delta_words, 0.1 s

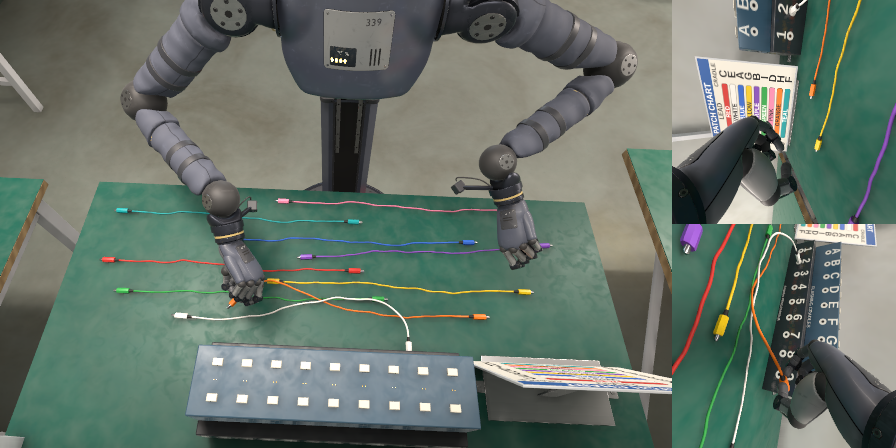R -198 878 299, -39 73 -56, 83 2 -55, 2, tips 18 36 107, 18 59 108, 6 46 62, -10 43 56, -22 42 51. L 432 850 399, 66 72 -20, 29 0 96, 9, tips 18 -30 106, 18 -65 108, 6 -43 74, -10 -40 66, -22 -39 60. Base. Camera 1760, 2 87 49, 100 -2 0

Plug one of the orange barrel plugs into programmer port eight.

R right 15 up 2 near 4 ccw 9 close 2t503522485i505480486m500500499r500500500l500500500 L right 0 open 1t500500500i500500500m500500500r500500500l500500500 B500500500
